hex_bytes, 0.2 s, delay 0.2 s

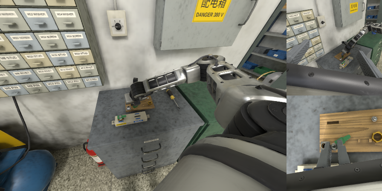R -62 421 442, -20 83 53, 94 0 35, 15. L -379 -13 -6, 50 7 86, 79 37 -49, 110. Base. Head -37 40. Camera 499, 0 64 77, 100 0 0

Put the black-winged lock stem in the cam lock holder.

6C37FA76C8057E77E3FFF800800800800800800000800800800800800
